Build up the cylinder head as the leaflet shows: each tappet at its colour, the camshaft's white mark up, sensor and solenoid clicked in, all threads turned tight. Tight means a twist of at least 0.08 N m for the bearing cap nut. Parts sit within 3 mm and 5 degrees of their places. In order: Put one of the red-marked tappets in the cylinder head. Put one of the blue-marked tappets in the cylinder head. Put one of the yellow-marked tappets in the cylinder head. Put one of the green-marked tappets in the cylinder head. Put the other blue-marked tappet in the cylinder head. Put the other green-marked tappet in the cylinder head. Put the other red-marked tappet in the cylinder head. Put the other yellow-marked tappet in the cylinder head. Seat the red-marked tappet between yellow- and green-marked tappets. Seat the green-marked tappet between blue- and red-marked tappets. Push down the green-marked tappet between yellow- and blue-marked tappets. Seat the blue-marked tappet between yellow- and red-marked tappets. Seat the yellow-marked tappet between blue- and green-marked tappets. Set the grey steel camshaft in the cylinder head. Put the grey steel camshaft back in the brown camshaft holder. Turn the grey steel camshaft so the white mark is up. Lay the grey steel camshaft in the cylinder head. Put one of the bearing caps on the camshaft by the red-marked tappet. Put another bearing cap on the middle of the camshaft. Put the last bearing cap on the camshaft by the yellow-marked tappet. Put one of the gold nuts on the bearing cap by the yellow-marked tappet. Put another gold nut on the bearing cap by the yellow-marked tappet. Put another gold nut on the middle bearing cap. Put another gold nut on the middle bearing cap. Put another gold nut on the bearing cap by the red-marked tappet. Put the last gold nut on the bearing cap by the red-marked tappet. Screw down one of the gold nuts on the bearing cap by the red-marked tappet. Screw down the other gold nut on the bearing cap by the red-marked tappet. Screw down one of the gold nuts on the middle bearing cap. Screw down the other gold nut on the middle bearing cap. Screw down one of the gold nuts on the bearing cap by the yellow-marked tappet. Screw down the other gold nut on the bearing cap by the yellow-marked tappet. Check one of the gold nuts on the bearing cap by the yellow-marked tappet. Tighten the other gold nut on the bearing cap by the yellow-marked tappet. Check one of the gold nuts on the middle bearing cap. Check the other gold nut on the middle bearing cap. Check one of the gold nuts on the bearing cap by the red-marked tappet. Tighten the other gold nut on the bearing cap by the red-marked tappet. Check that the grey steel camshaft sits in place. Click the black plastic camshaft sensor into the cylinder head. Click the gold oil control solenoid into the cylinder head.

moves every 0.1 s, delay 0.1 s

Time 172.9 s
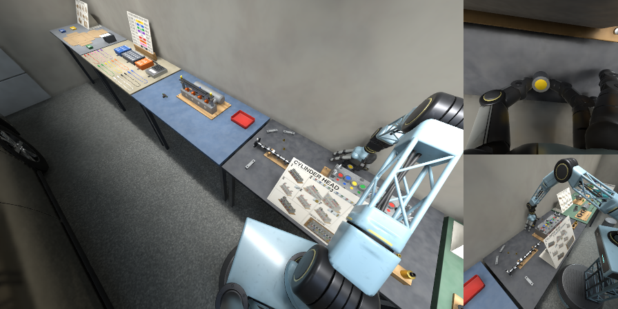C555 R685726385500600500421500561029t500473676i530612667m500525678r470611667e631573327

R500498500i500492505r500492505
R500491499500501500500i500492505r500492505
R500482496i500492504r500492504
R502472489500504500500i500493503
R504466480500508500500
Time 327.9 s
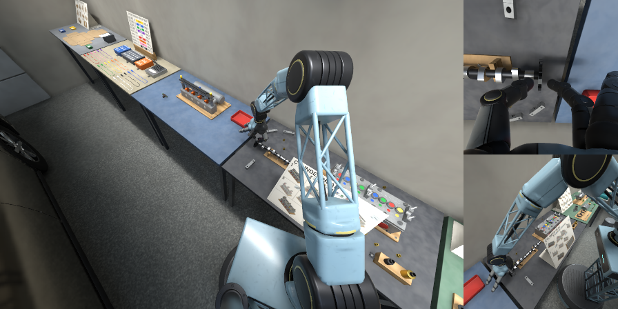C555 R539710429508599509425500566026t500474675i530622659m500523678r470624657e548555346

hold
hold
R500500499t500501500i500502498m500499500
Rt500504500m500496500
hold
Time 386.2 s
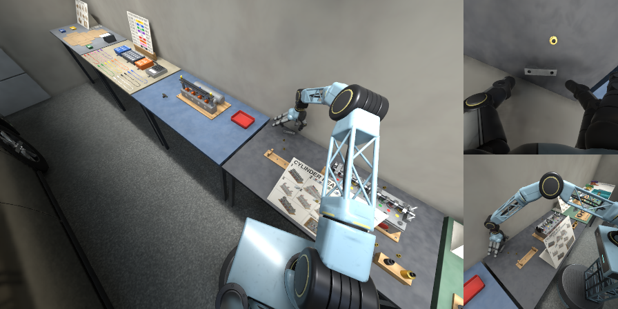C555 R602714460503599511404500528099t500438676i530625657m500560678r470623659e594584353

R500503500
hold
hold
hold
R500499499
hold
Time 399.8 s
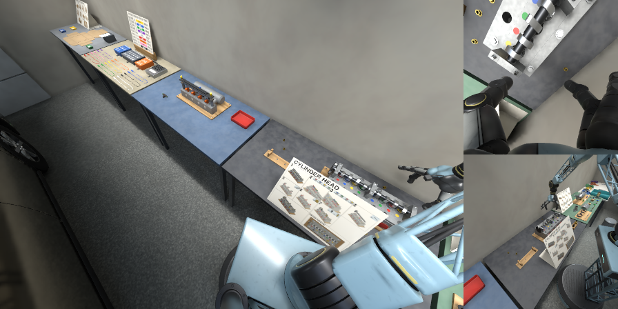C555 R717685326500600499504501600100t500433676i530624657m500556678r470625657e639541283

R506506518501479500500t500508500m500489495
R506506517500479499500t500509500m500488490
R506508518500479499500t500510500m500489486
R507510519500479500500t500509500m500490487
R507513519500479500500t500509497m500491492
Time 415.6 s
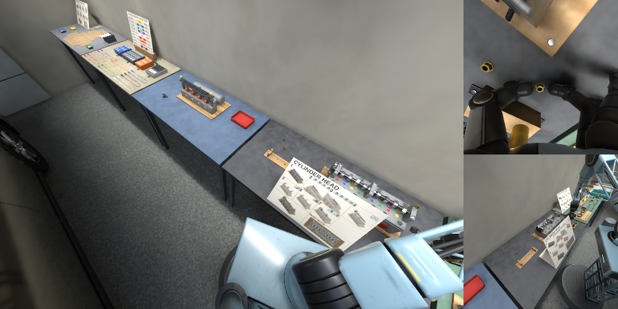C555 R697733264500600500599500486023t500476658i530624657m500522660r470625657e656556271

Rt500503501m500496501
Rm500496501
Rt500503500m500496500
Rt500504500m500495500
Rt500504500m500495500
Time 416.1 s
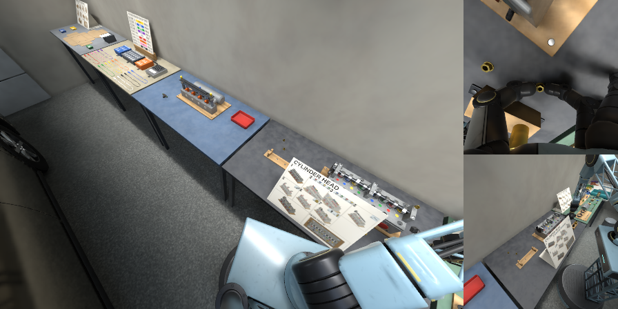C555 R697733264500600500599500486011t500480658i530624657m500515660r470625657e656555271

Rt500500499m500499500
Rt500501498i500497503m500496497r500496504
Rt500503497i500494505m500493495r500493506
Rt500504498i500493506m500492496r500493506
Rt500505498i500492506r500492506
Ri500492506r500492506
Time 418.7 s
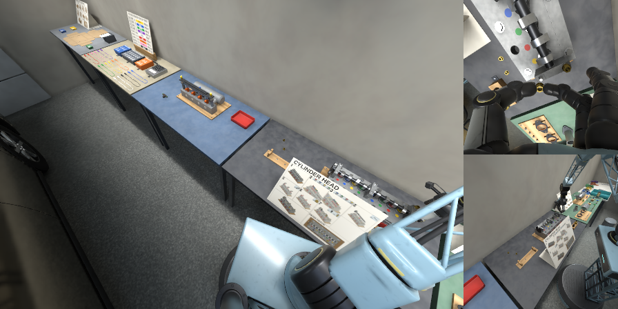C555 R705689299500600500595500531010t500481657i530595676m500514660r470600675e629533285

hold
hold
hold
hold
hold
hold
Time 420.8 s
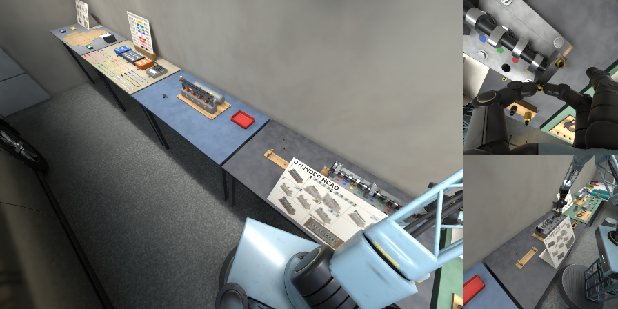C555 R705695300500600500598500481010t500481657i530595676m500514660r470600675e630537292

R500500500500523500500
R500500500500523500500
R500501500500523500500
R500500500500523500500
R500500500500521500500
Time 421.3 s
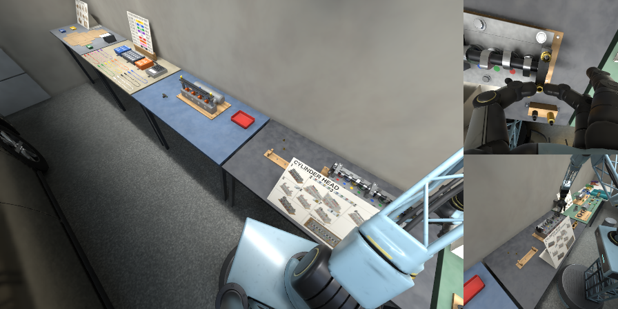C555 R706695300500600500581500441010t500481657i530595676m500514660r470600675e627539299

R500501500500513500500
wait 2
Rt500504499m500493497
Rt500501500m500497499
Rt500499500m500501500
hold
Rt500499500m500501500
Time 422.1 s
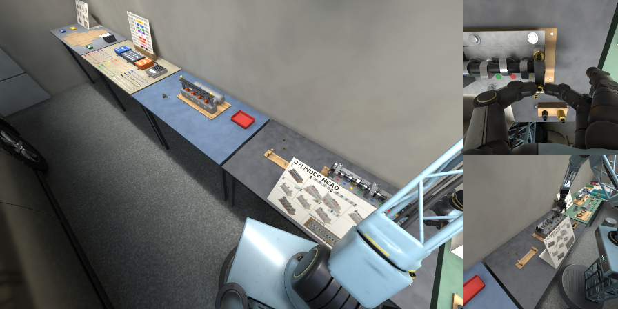C555 R706695300500600500570500429010t500481658i530595676m500514660r470600675e626540301

Rt500498500m500501500
Rt500496500m500503500
Rt500494500i500510495m500507500r500508495
Rt500496500i500516491r500514491
Rt500498500i500517490r500515490
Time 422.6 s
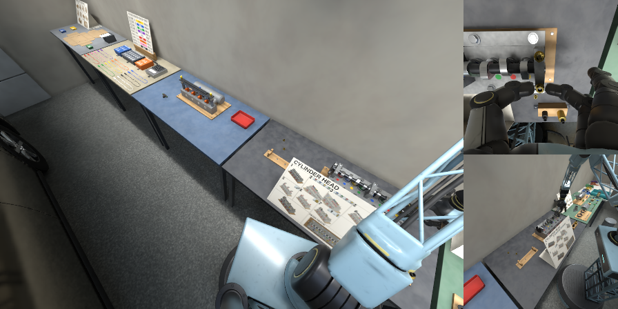C555 R706695300500600500570500429020t500476658i530600674m500520660r470604672e626541301

Ri500515490r500515489
Ri500511492r500512491
Ri500509494r500508493
Ri500506496r500504496
Ri500505496r500502498
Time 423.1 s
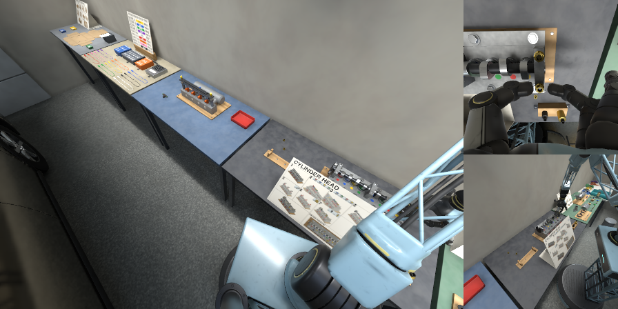C555 R706695299500600500570500429024t500475657i530621660m500522660r470623659e626540301

hold
hold
R499491500
R496483499t500499500m500501500
R485482495500499500500
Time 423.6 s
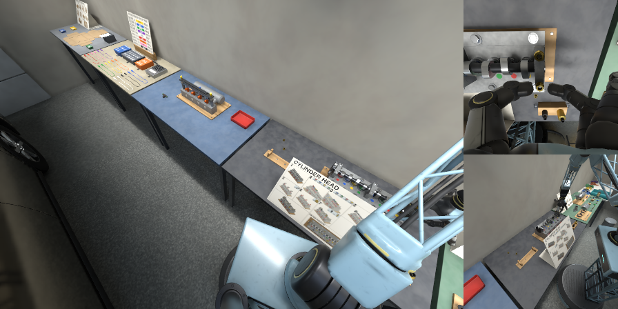C555 R705693299500600500570500429024t500475657i530625657m500522660r470624657e625540301

R473490492500498500500
R463510490500496500500
R457530488500495501500
R457542487499495501500
R459544488500495500500
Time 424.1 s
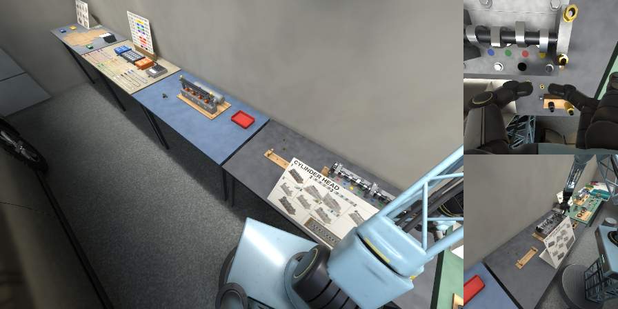C555 R688697294500600500574500433026t500474657i530625657m500523660r470624657e621533297

R463540489500496500500
R468535490500497500500
R475531493500497500500
R481526495
R488520496
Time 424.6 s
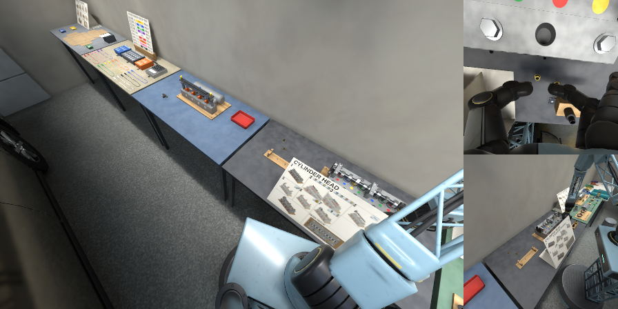C555 R671717289500600500579499439026t500474657i530625657m500523660r470624657e630538293

R494514498
R499507499
hold
R500500500
hold
hold
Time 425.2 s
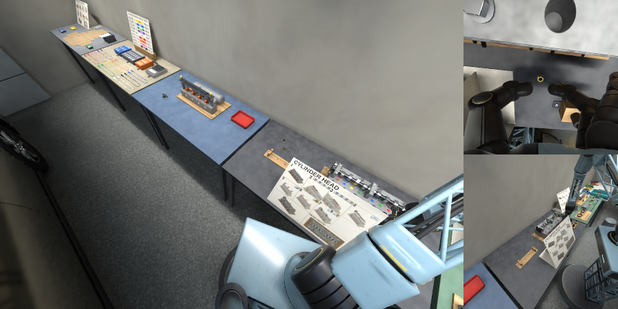C555 R668723288500600500579500439026t500474657i530625657m500523660r470624657e636542291

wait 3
R500507500
R500515500
R501518499500501500500
R500517499
R499513499
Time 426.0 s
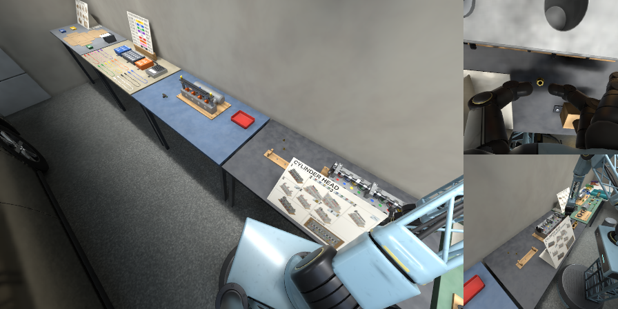C555 R668728288500600500579500438026t500474657i530625657m500523660r470624657e640546290

R499510500
R500506501
R500504500
R500502500
hold
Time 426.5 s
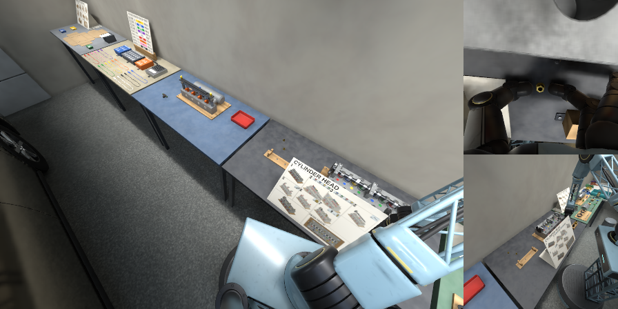C555 R668733288500600500578500438026t500474657i530625657m500523660r470624657e644550289

Rt500502501m500499501
Rt500505501m500496501
hold
Rt500504500m500495500
Rt500503500m500495500
Rt500503500m500495500
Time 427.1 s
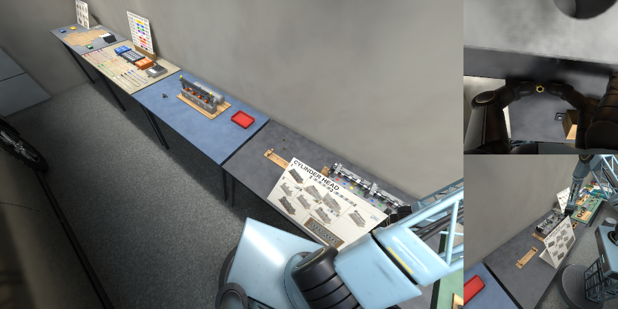C555 R668733288500600500578500438018t500478658i530625657m500519660r470624657e644550288

Rt500503500m500495500
Rt500503500m500495500
Rt500499500m500499500
Rt500501499i500498502m500497498r500498502
Rt500503498i500493506m500494497r500493506
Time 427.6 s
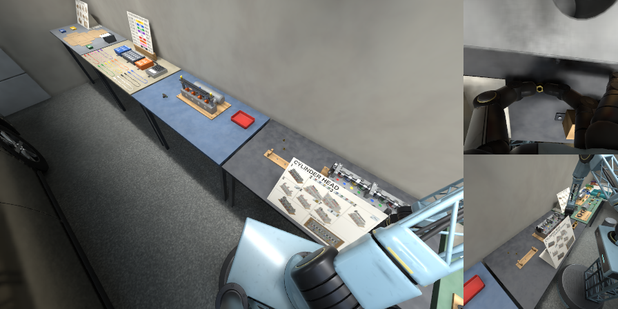C555 R668733288500600500578500438010t500481658i530625657m500514660r470624657e644550288

Rt500504498i500493506m500493496r500493506
Ri500492506r500492506
Rt500505498i500492506m500492496r500492506
Ri500492506r500492506
Ri500492506r500492506
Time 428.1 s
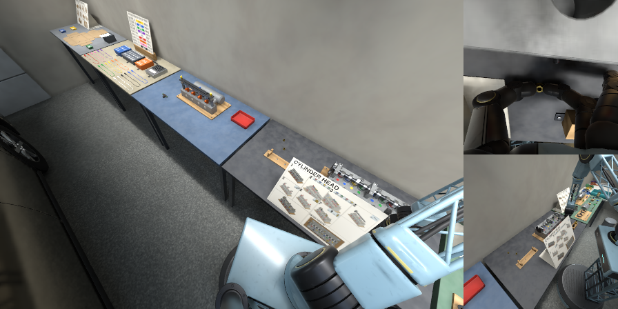C555 R669733288501600500578499438010t500481657i530618663m500513659r470618662e644550289

hold
R499501501t500505498i500492505r500492506
R498493501
R498484501i500492505r500492505
R499471500i500492505r500492505
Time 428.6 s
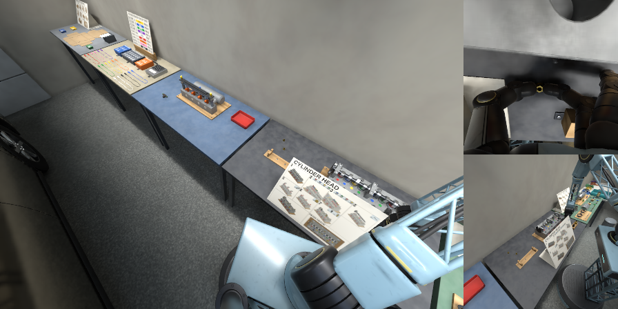C555 R668731288502600499578498438010t500481657i530611667m500514660r470613667e642549290

R500460499i500492505r500492505
R500448500i500492505r500492505
R500441500i500492504r500494503
R499437500
R499436500
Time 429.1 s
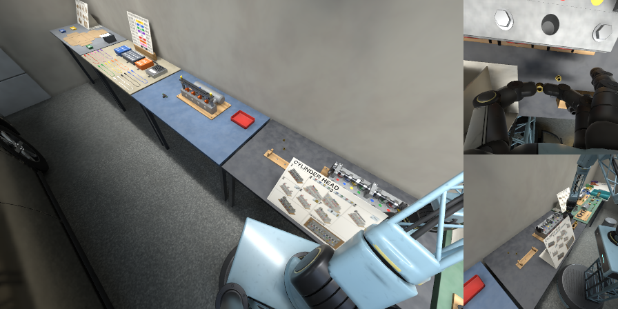C555 R668708288501600501578500438009t500481657i530600674m500514660r470600674e624532291

R500435501i500497501r500497501
R500437503499497501500
R501446513499487501500r500496501
R502459523499475501500
R503479528499467501500
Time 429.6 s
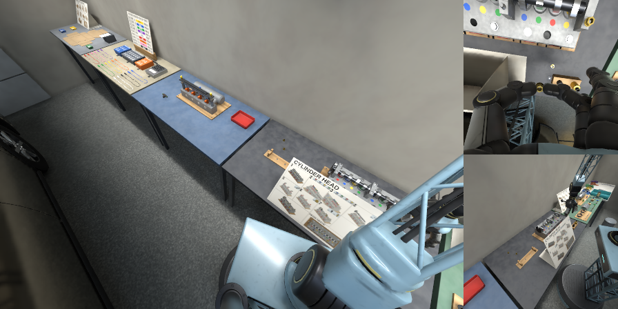C555 R669675291501600501583500444009t500481657i530595676m500514660r470596676e597514285

R503495528499462500500
R503506525499460500500
R503509524500461500500
R502511523500461500500
R502512522500461500500
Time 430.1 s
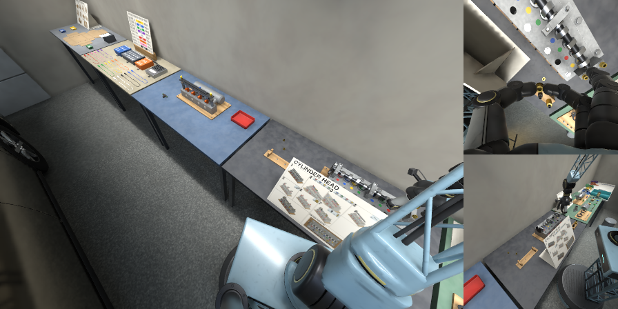C555 R670672304500600500599500510009t500481657i530594676m500514660r470594676e597514284

R501514522500461500500
R502514522501462500500
R502514522501462500500
R502514523500463500500
R502515523500466500500
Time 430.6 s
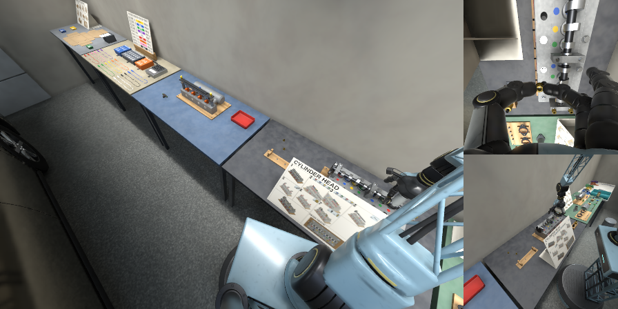C555 R671679317500600500566500575009t500481657i530594676m500514660r470594676e606518285

R501515523501470500500
R502515521501475500500
R501514518501481500500
R501515511500490500500
R500513504
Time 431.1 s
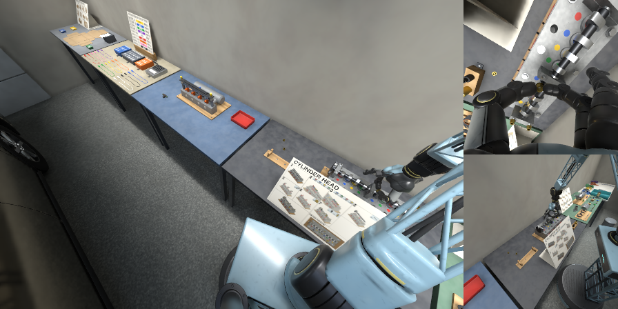C555 R672687328499600500519500598009t500481657i530594676m500514660r470594676e615525289

R500508500
R500502500501500499500
hold
hold
hold
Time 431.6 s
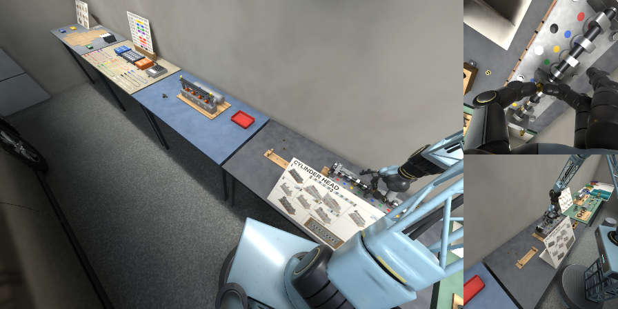C555 R672691329500600500516500599009t500481657i530594676m500514660r470594676e617527291

hold
hold
R499501500500507500500
R499502500500514500500
R499503500500516500500
R499503500500515500500
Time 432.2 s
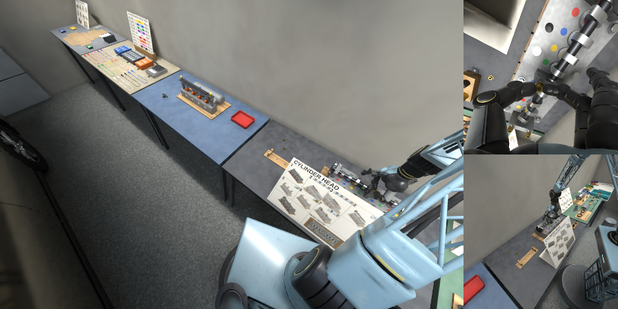C555 R671691329500600500529500596009t500481657i530594676m500514660r470594676e616527292

R499503500500509500500e497502508
R499504500
R499504500
R500504500
R500504500
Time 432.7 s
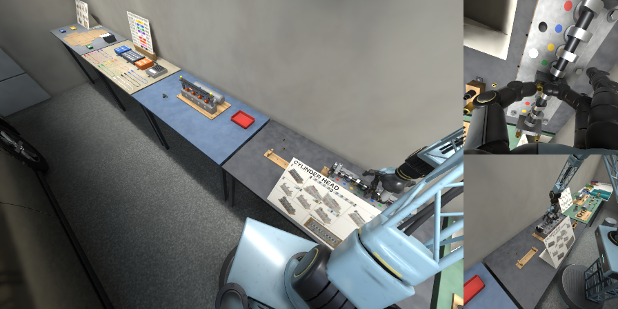C555 R671694329500600500540500592009t500481657i530594676m500514660r470594676e615528295

R500503500500502500500
R500502500500510500500
R500501500500518500500
R500500500500522500500
R500500500500523500500
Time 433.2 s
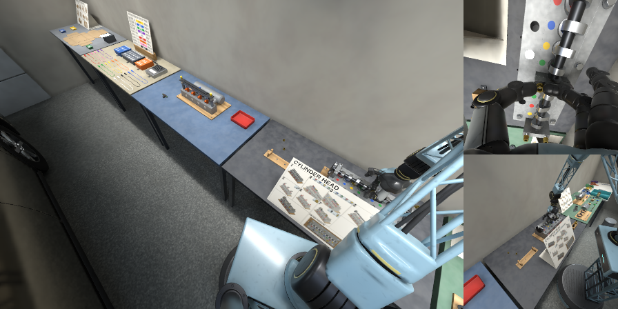C555 R671695329500600500556500583009t500482657i530594676m500514660r470594676e615529297

R500500500500523500500
R499500500500523500500
R500500500500523500500
R500500500500523500500
R500500500500523500500
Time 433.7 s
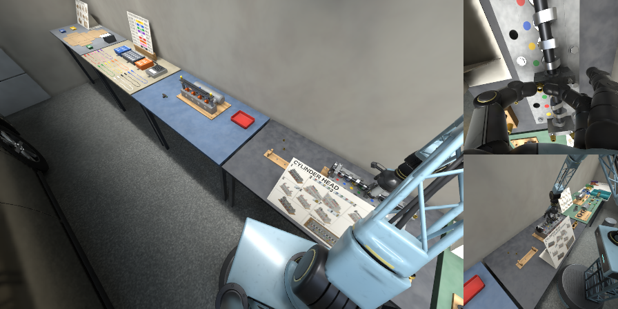C555 R672695330500600500586500551009t500482657i530594676m500514660r470594676e611530302

R500500500500521500500
R500500500500513500500
hold
hold
Rt500503499m500493497
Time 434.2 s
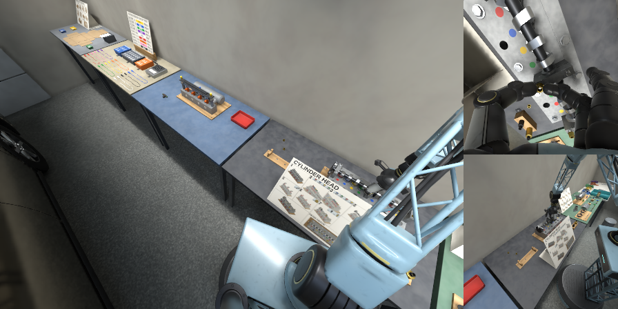C555 R672695330500600500596500528009t500482657i530594676m500514660r470594676e609531305

Rt500501499m500498499
Rt500499500m500501500
hold
Rt500499500m500501500
Rt500499500m500501500
Rt500496500i500502499m500504500r500502499
Rt500493500i500511494m500507500r500511495
Rt500495500i500520489r500520489
Rt500498500i500520488
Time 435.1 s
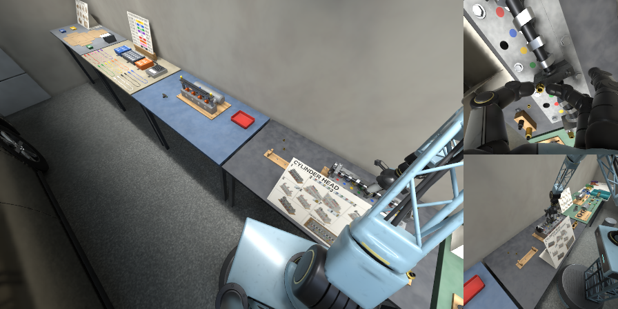C555 R672695330500600500596500528021t500476657i530601673m500520660r470601673e609531305

Ri500517488r500515490
Ri500511492r500511492
Ri500507494r500509493
Ri500503497r500506495
Ri500502498
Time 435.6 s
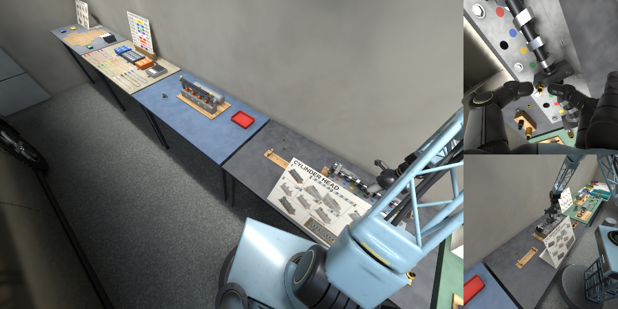C555 R672695330500600500596500528024t500475657i530623659m500522660r470622659e609531305

hold
hold
R499492500
R499483499t500499500m500501500
R500472495500501500500
R501465490500502500500
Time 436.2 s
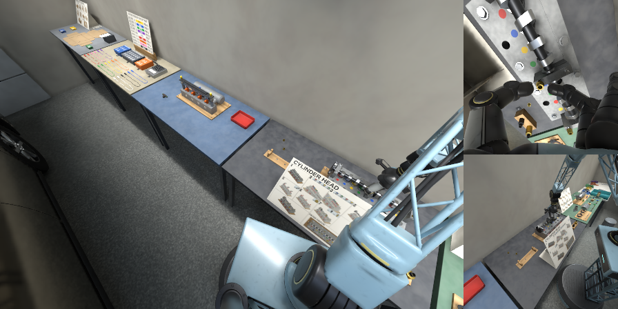C555 R671691329500600500596500528024t500475657i530625657m500523660r470624657e607529304

R502461479500506501500
R503460466500510501500
R504469454500515500500
R504480446499520500500
R505493443499524501500
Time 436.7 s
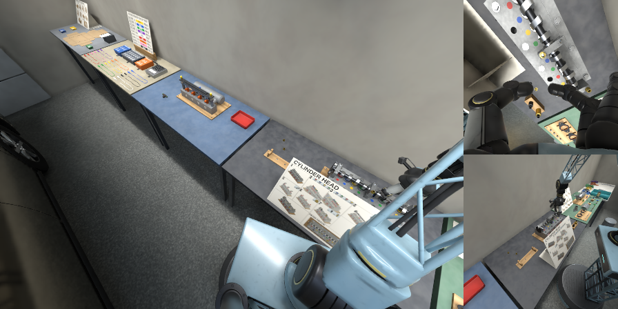C555 R673672315501600501599499514026t500474657i530625657m500523660r470624657e598517291

R506505443500525501500
R505521447500522500500
R504534454499518500500
R504546465499512500500e536521508
R503554474499508500500
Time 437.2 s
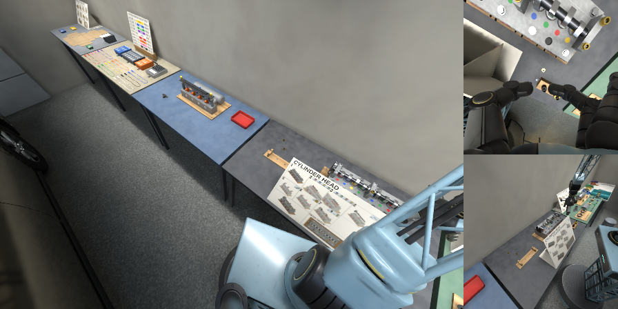C555 R675678286500600501596500472026t500474657i530625657m500523660r470624657e605517284

R502556481499505500500
R501555487500503499500
R500551492
R500545495
R500537498
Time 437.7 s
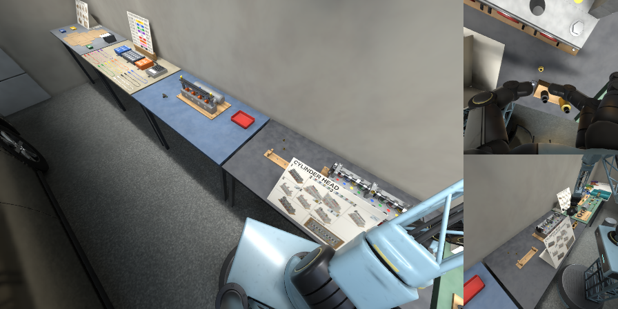C555 R676707276500600500593500464026t500474657i530625657m500523660r470624657e628533286

R500529499
R500521500
R500514501500501500500
R500507500
hold
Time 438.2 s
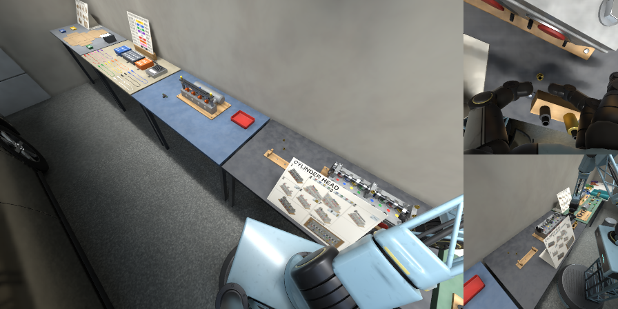C555 R676722276500600500593500463026t500474657i530625657m500523660r470624657e640543284

R499500500
hold
hold
hold
hold
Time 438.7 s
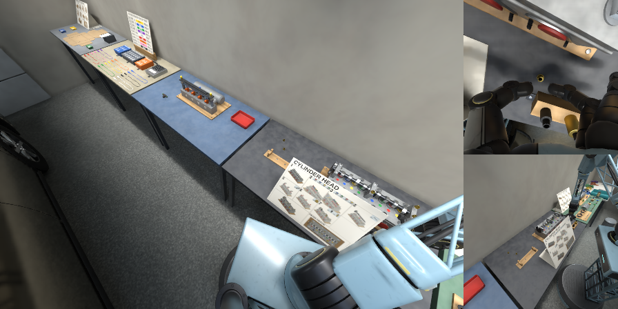C555 R676723276500600500593500463026t500474657i530625657m500523660r470624657e641543283

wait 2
R500507500
R500515499
R501518499500501500500
R500517499
R499513500
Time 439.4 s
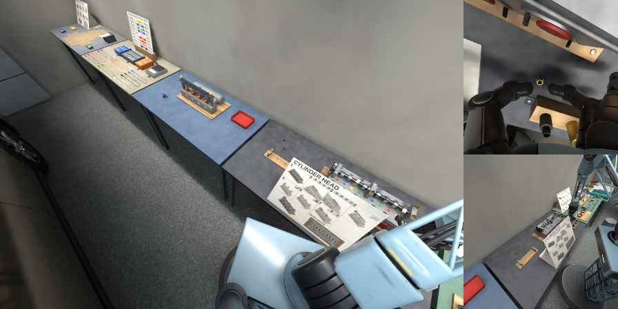C555 R676728276500600500593500463026t500474657i530625657m500523660r470624657e645547282

R500509500
R501506500
R500505500
hold
hold
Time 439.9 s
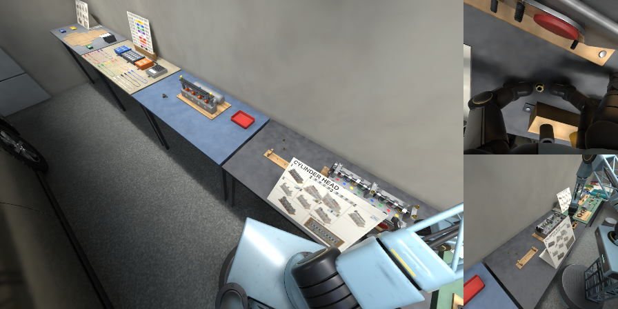C555 R677733275500600500593500462025t500474657i530625657m500523660r470624657e649551281

Rt500502501m500499501
Rt500505501m500496501
hold
Rt500504500m500495500
Rt500503500m500495500
Rt500503500m500495500
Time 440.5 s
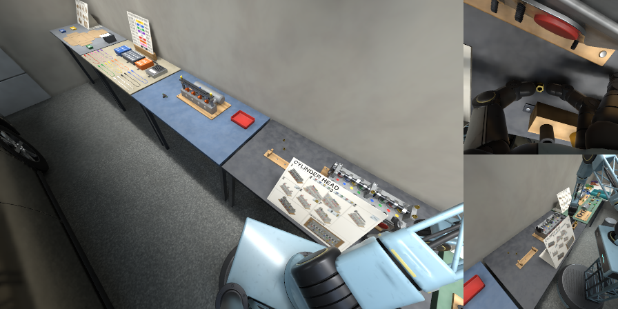C555 R676733276500600500593500462016t500479658i530625657m500519660r470624657e649551281

Rt500503500m500495500
Rt500503500m500495500
Rt500500499i500499501m500499499
Rt500501498i500495504m500496497r500496504
Rt500503498i500493506m500493496r500493506
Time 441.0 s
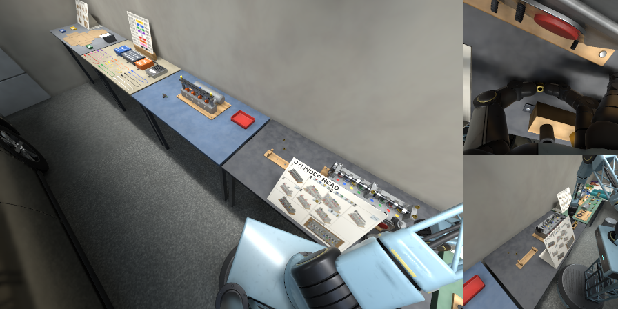C555 R676733276500600500593500462011t500481657i530624657m500515660r470624657e649551281

Rt500504498i500492506r500493506
Rt500505499i500492506m500493497r500492506
Ri500492506m500492497r500492506
Rt500505498i500492506r500492506
Rt500505498i500492505m500491496r500492506
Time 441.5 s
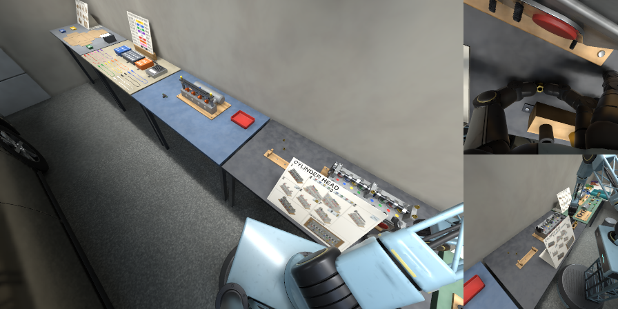C555 R677733275501600499593499462010t500481657i530617663m500514660r470618663e649551281

Ri500492505r500492506
R498501500i500492505
R498494501i500492505r500492506
R498485501
R499473501i500492505r500494504
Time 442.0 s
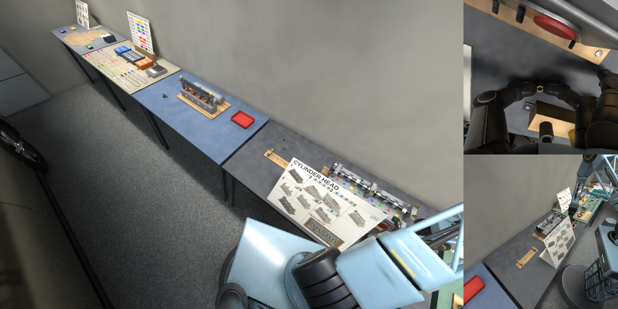C555 R676731276501600500593499462010t500481658i530609668m500514660r470611668e648550281

R500462502501499501500i500493504r500498501
R500451505500498501500i500493504
R500444508500496500500i500493504r500498501
R500442514500494500500i500494503r500496502
R501443518499490501500i500495503
